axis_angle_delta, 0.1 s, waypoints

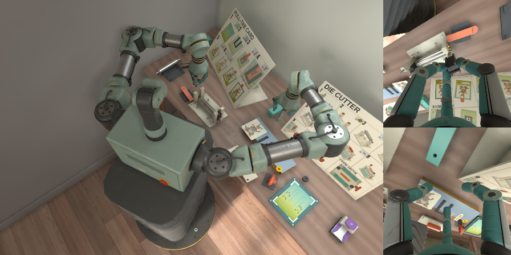R 497 -368 130, 0 0 -100, -51 -86 0, 66, tips 0 -41 146, 36 21 147, -35 20 147. L 466 60 174, 0 0 -100, 36 93 0, 14, tips 0 30 148, 7 -5 146, -6 -5 146. Base. Camera -246 -273 1110, 43 23 -87, 45 -89 -1

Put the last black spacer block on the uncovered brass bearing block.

right position: 0.0 0.0 0.0; rotation: -0.32 -0.25 -0.91 0.3; gripper: 6.6; thumb: 0.0 0.0 0.0; index: 0.0 0.0 0.0; middle: 0.0 0.1 0.0
left position: 0.0 -1.5 -0.5; rotation: -0.05 -0.01 -1.00 4.0; gripper: 0.0; thumb: 0.0 -0.5 -0.1; index: -0.3 0.2 -0.2; middle: 0.3 0.2 -0.2
base: -0.1 0.0 0.0
